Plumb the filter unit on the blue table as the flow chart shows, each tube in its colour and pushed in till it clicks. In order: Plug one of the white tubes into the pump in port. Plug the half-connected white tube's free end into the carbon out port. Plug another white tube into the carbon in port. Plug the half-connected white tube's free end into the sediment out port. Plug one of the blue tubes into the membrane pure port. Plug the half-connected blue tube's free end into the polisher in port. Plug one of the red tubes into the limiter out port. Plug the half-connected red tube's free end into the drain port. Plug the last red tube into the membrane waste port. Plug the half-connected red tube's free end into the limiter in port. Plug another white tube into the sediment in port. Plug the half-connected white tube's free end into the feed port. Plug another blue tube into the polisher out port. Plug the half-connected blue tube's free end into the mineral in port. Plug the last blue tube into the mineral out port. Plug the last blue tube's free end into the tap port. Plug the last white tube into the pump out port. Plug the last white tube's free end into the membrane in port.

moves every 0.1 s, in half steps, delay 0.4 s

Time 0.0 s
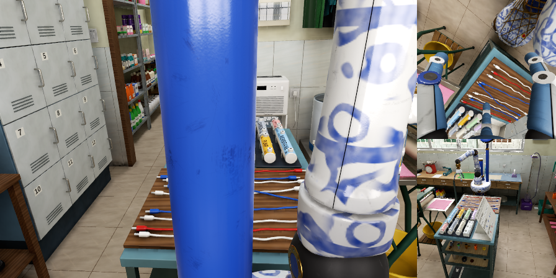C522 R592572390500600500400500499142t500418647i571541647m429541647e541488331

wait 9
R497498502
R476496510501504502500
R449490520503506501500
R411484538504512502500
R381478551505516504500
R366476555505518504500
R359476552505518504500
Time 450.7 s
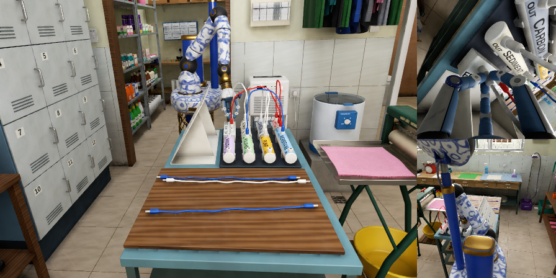C522 R523616618511589457516455412008t500491643i512507646m488504645e512489686

Rt500496500i502502499m497502499
Rt500492502i504503500m496505501
Rt500490503
R501496502t500494502m498504501
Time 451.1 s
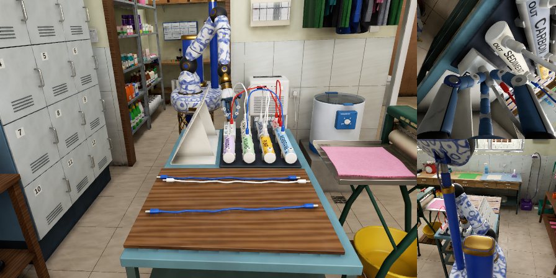C522 R523616618511589457516455412012t500489643i515508647m486504646e512490686

R499492503t500498501
R498480508
R495458519502502499500m500501500
R497440527506502499500
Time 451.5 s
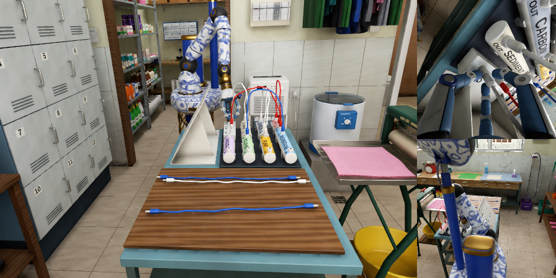C522 R523616617511590457516455412022t500481645i518510646m483508646e513490686

R500430523510502497500
R503426517512502497500e378458490
R506420515515502498500e402470511
R510402522523502500500e421478532
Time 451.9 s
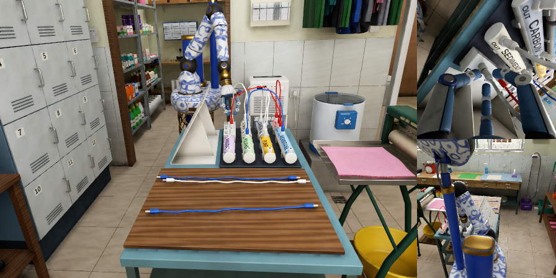C522 R523610620511590458515456411025t500479646i519511647m482510646e506486687

R516376523530502503500
R521362520538498513500
R518360508541496522500t500501500i498499500m501499500
R487378478537504524500t500502500i496498499m503498499
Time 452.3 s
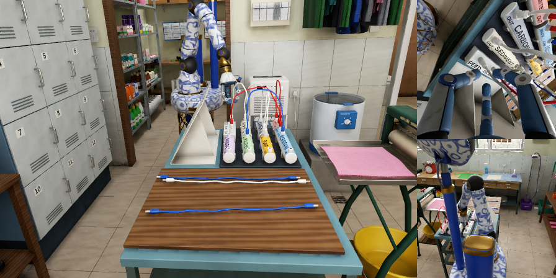C522 R524594624512593465513464408026t500479646i519511647m482510646e482476687

R445404449528516521500t500508497i489493495m511494495
R409444428515526514500t500501500i498499500m501500500
R392478417505532509500t500506498i492496497m507496497
R384494413499534505500t500497502i504503503m495503503
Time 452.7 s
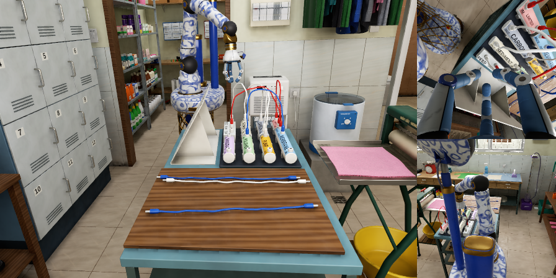C522 R526566628502599489516489402024t500480646i518510647m483510646e474474692

R381498412498534504500i504502502m496502502
R384498413495534503500
R382500414493534504500
R377498417492534502500
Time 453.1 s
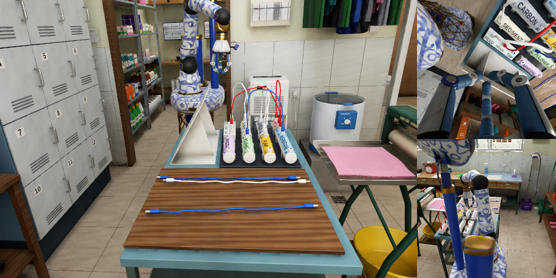C522 R507556613493600500497500400011t500485645i511506644m489507644e476475685

R376496422488534500500
R374494430485532497500
R368494436479532496500
R365492442475532494500
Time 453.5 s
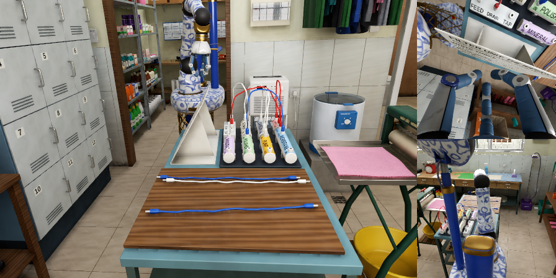C522 R486555597492600499476497403020t500482647i515509647m484509646e474478676

R364492450472530491500
R362490458466528490500
R360488466462526487500
R357488470460526486500
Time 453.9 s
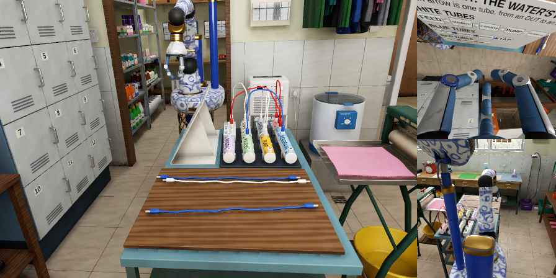C522 R459554582493599492454489412020t500482647i516509647m484509646e470481668

R357488470460528486500
R357490470460528486500
R357490470460528486500
R358488472460526486500
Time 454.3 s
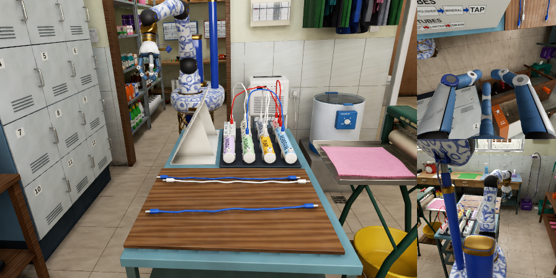C522 R427552572498595468434475429020t500482647i516509647m484509646e461481666

R363490471460526486500
R386492476466522490500
R421494484475516494500
R460494491486508496500
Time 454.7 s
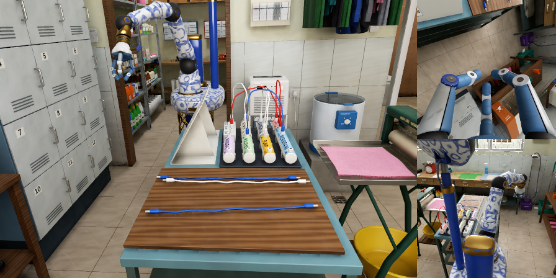C522 R398550565498583444419466452020t500482647i516509647m484509646e449484665

hold
hold
R500500500498502501500
hold
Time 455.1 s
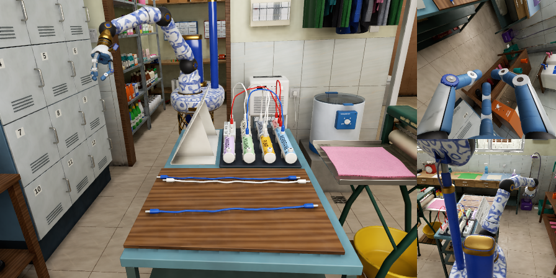C522 R377548561495571429411464471020t500482647i516509647m484509646e437489662

hold
hold
B500498503
B500495509
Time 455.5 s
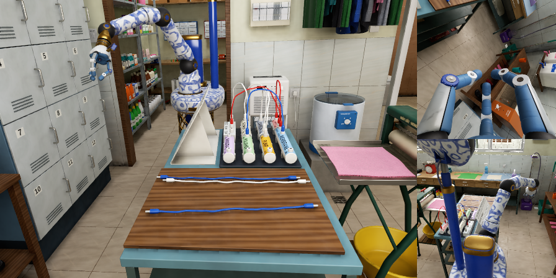C522 R376548560494570428411464472020t500482647i516509647m484509646e436489662

B500491516
B499487523
B499483529
B499479536
B500475543
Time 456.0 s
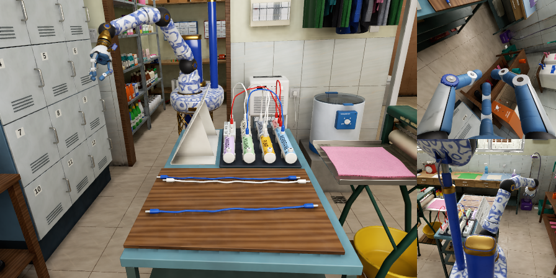C522 R378548559495570428411464471020t500482647i516509647m484509646e436489662

B500471550
B500468554
B499464560
B500462565
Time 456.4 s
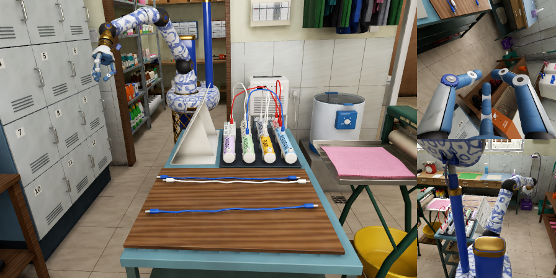C522 R385548552502570428414464463020t500482647i516509647m484509646e434489660

B500459570
B500456575
B500454578
B501453580
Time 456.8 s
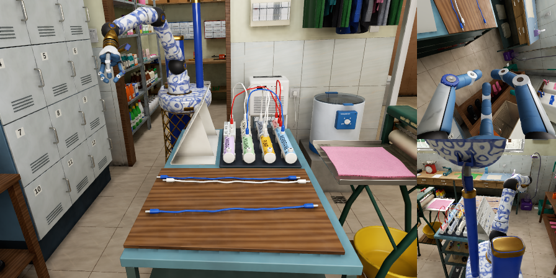C522 R399548542514570429422464449020t500482647i516509647m484509646e430489657

B501450584
B501450585
B501450586
B501448589
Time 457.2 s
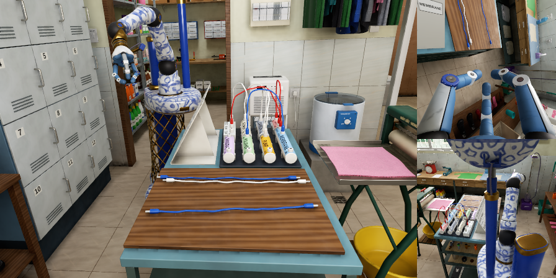C522 R417548534527570433432464436020t500482647i516509647m484509646e426489651

B501449588
B501448588
B501449587
B501449586
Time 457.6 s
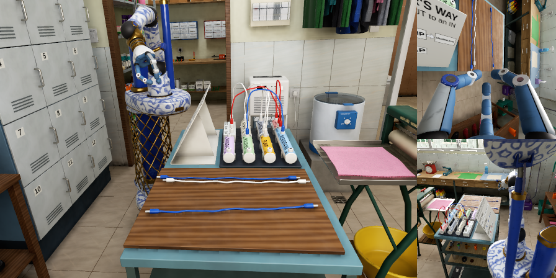C522 R448548527544570443453464419020t500482647i516509647m484509646e423489644

B501451584
B501452581
B500455576
B500456575
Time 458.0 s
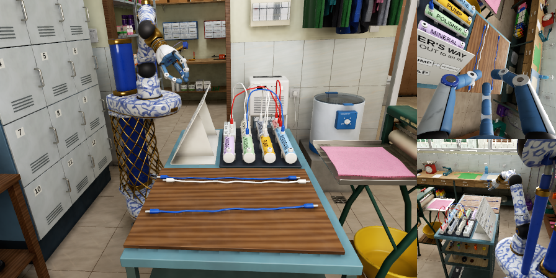C522 R475548529557570456475464410020t500482647i516509647m484509646e422489635

B500459570
B500463564
B500465560
B500468554
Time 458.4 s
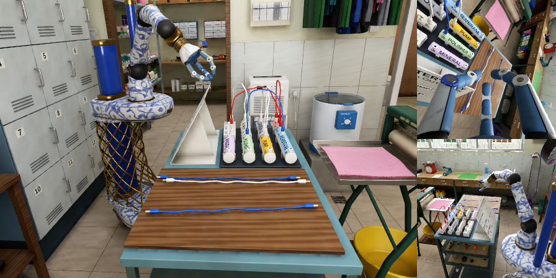C522 R499548537566570471497464407020t500482647i516509647m484509646e423489628

B500472548
B500475542
B499479536
B499482530
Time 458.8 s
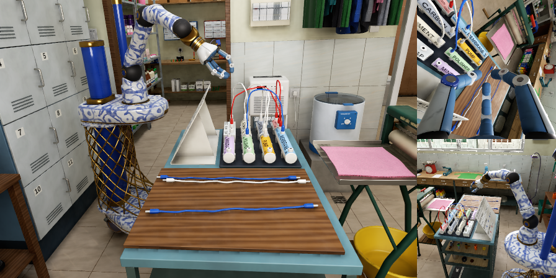C522 R517548547570570483514464408020t500482647i516509647m484509646e425489622

B499487522
B500491516
B500495509
B500497503
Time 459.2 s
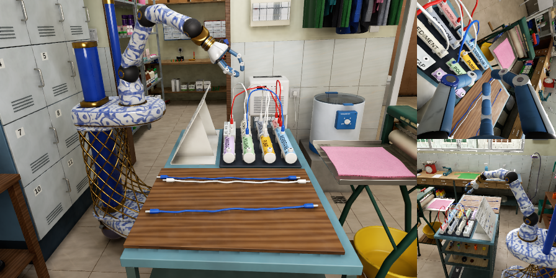C522 R527548554571570492525464410020t500482647i516509647m484509646e427489618

B500494500
B501488499
R501500497 B502480499
B502474499
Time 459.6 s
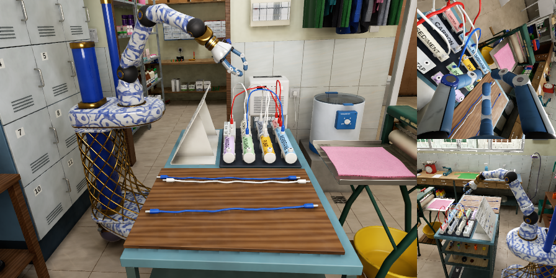C522 R530548557572570495528464411020t500482647i516509647m484509646e428489617

B503468500
B503462500
B504456500
B504451500
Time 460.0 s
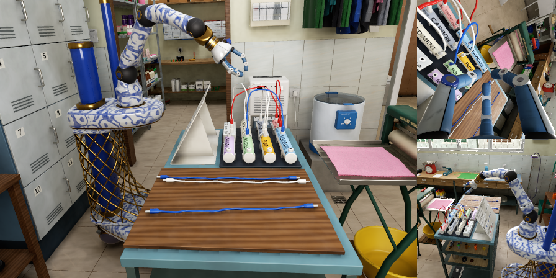C522 R530548551572570495528464411020t500482647i516509647m484509646e428489612

B504447500
B504444500
B505440500
B505439499
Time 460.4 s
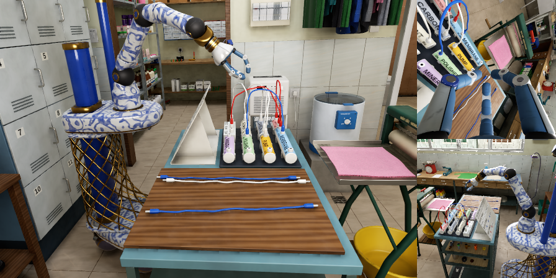C522 R530548534572570495528464411020t500482647i516509647m484509646e428489596

B505437499
B505438500
B506438500
B505440500
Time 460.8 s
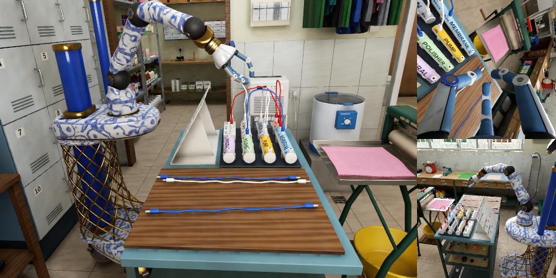C522 R530548510572570495528464411020t500482647i516509647m484509646e428489573

B505440500
B504445500
B504448499
B504453499
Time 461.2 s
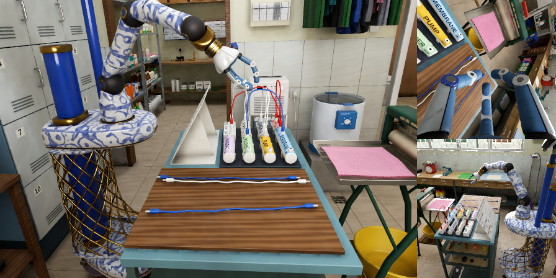C522 R531548484572570494528464411020t500482647i516509647m484509646e428489547

B504458500
B503463500
B502470500
B502476500
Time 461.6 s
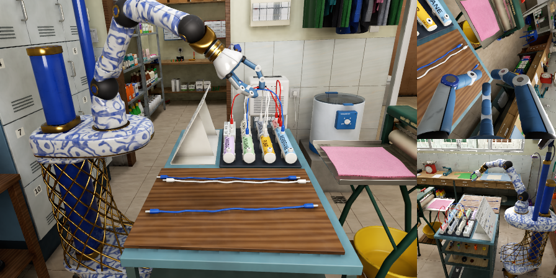C522 R531548461572570494528464411020t500482647i516509647m484509646e429489523

B502483500
B501489500
hold
hold
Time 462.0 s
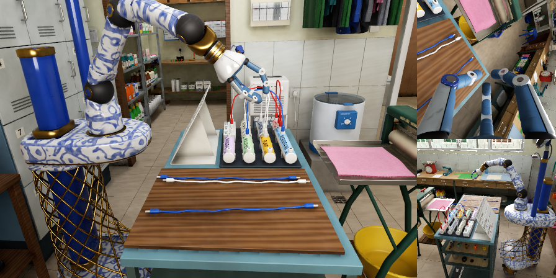C522 R531548446572570495528464411020t500482647i516509647m484509646e429489507

hold
hold
hold
hold
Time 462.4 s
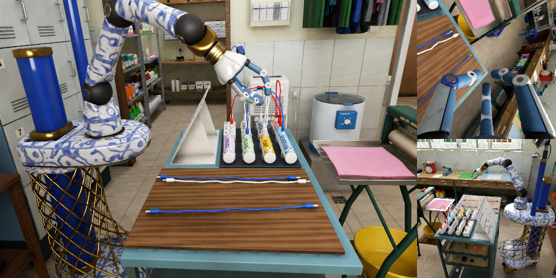C522 R531548442572570495528464411020t500482647i516509647m484509646e429489502

R507520500
R515544498
R526576497
R535602496
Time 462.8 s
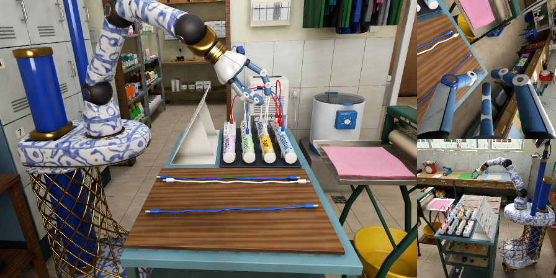C522 R531548442572570494528464411020t500482647i516509647m484509646e429489502

R539618496
R542622496
R542620496
R542622496
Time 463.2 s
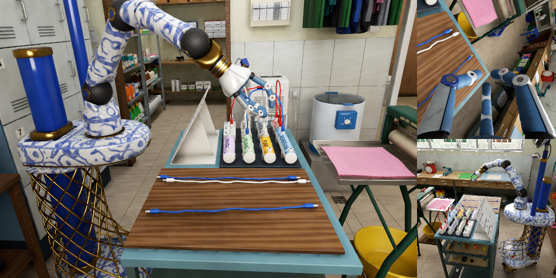C522 R535559442571570495528464411020t500482647i516509647m484509646e432492500

R540624497501502497500
R537618497499502494500
R532608495498500489500
R526600497498500485500
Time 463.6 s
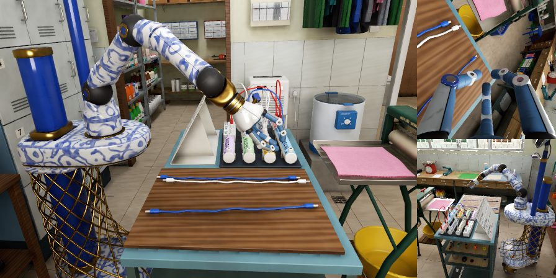C522 R543584441571570495528464411020t500482647i516509647m484509646e441504492

R521592497498500480500e480586426
R517582497499500478500e466596418
R512562497498500480500e463588429
R507538496498502485500e471568450
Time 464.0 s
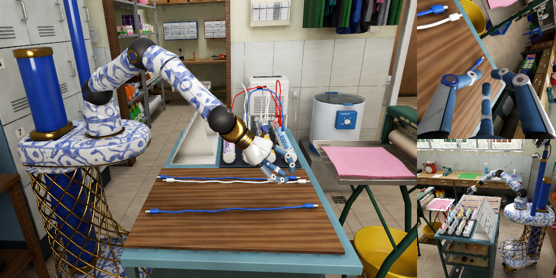C522 R551608440574567495527463411020t500482647i516509647m484509646e447520483

R505516497e483538475
hold
R499500498
hold
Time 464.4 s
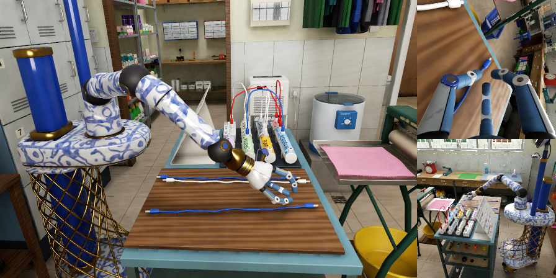C522 R554624440582557493521459412020t500482647i516509647m484509646e442538468

R500500500
hold
hold
R515504498500496500500
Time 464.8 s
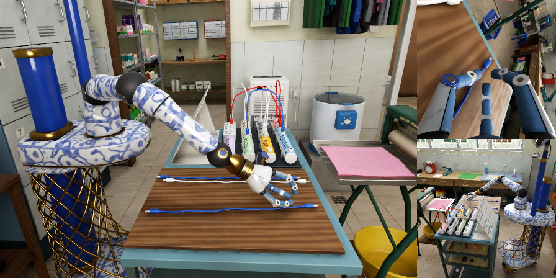C522 R555625440583555493520458411020t500482647i516509647m484509646e440543465

R527510496502492499500
R537516497500488500500
R537518497500488500500
R526518501
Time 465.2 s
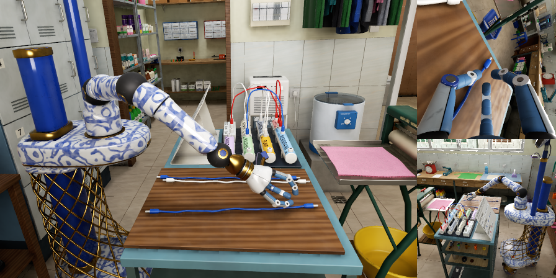C522 R555625440584555493520458412020t500482647i516509647m484509646e440543465

R514516501
R506512499499500498500
R504510500t500503500i497499500m502499500
R502508499t500505500i495498500m504498500
